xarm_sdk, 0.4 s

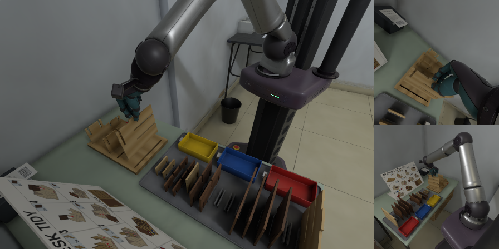R 631 -121 196, -3 -2 -100, 38 -92 0, 0, tips 16 40 124, 22 56 125, 4 55 124, -10 40 66, -21 39 60. Base. Camera 767 361 558, -44 -61 -66, -79 61 -5
arm.set_servo_cartesian([630.9, -121.3, 195.9, 179.7, 1.9, 22.5])
arm.set_gripper_position(2)
arm.move_thumb(15.8, 40.4, 124.3)
arm.move_index(21.8, 56.0, 125.1)
arm.move_middle(4.4, 55.2, 124.0)
arm.move_ring(-9.7, 40.3, 66.0)
arm.move_little(-20.8, 38.7, 59.6)
base.move(0.0, 0.0, 0.0)

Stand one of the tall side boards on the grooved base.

arm.set_servo_cartesian([654.2, -194.7, 167.0, 179.6, 2.4, 23.0])
arm.set_gripper_position(0)
arm.move_thumb(16.5, 53.3, 119.5)
arm.move_index(21.1, 50.5, 123.0)
arm.move_middle(4.7, 49.5, 121.2)
arm.move_ring(-9.8, 40.6, 66.0)
arm.move_little(-21.3, 38.7, 59.7)
